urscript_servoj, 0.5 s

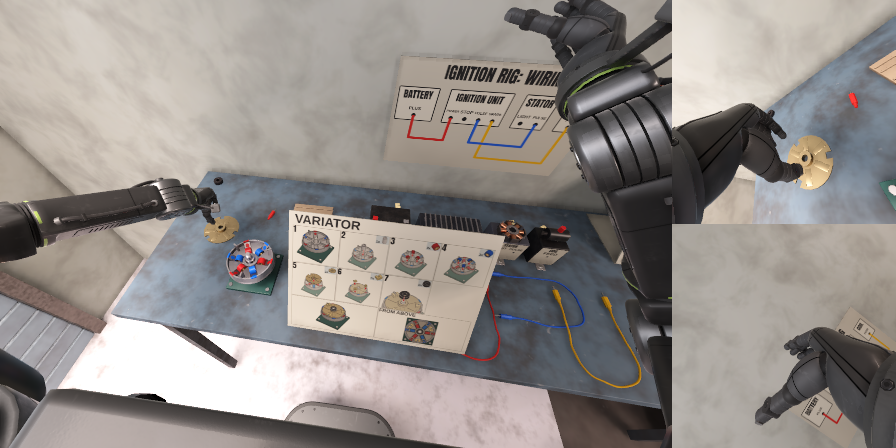R joints 50 41 -24 135 5 -74 140, 541 -181 588, 77 61 17, 61 -79 4, 81, tips 13 -10 103, 18 89 104, 3 90 105, -11 90 102, -24 88 86. L joints 78 66 -108 90 39 -36 71, 567 403 113, 7 2 -100, -97 -21 -7, 26, tips 12 -13 105, 12 -66 105, 5 -37 63, -8 -34 56, -18 -33 50. Torso joints 859. Base. Camera 129 10 673, 62 7 -78, 12 -99 0
servoj([0.8662, 0.7203, -0.4227, 2.3536, 0.0885, -1.2845, 2.4348]) # right
rq_move(0) # right
set_thumb([0.013, -0.010, 0.103]) # right
set_index([0.018, 0.089, 0.104]) # right
set_middle([0.003, 0.090, 0.105]) # right
set_ring([-0.011, 0.090, 0.102]) # right
set_little([-0.024, 0.088, 0.086]) # right
servoj([1.3618, 1.1455, -1.8933, 1.5721, 0.6757, -0.6244, 1.2371]) # left
rq_move(172) # left
set_thumb([0.012, -0.013, 0.105]) # left
set_index([0.012, -0.066, 0.105]) # left
set_middle([0.005, -0.037, 0.063]) # left
set_ring([-0.008, -0.034, 0.056]) # left
set_little([-0.018, -0.033, 0.050]) # left
set_torso([0.859])
set_base([0.000, 0.000, 0.0000])

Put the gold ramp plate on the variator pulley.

servoj([0.8654, 0.7214, -0.4213, 2.3572, 0.0888, -1.2855, 2.4354]) # right
servoj([1.2227, 0.9362, -1.8601, 1.2062, 0.7781, -0.6260, 1.3481]) # left
rq_move(171) # left
set_thumb([0.012, -0.012, 0.105]) # left
set_middle([0.005, -0.037, 0.062]) # left
set_little([-0.018, -0.033, 0.049]) # left
set_base([0.000, 0.000, -0.0005])
